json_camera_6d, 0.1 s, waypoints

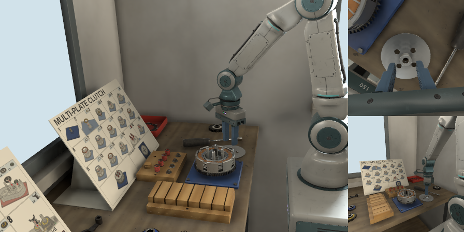R 200 84 1251, 6 93 35, -50 -27 82, 36. Base. Camera 1402, -6 -93 -35
{"arm": {"position": [0.200, 0.084, 1.251], "rotation": [-0.862, 0.227, -0.453, -0.503, -0.275, 0.819], "gripper": 0.036}, "base": [0.000, 0.000, 0.000]}

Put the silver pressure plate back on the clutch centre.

{"arm": {"position": [0.201, 0.093, 1.254], "rotation": [-0.862, 0.229, -0.452, -0.503, -0.277, 0.819], "gripper": 0.036}, "base": [0.000, 0.000, 0.001]}
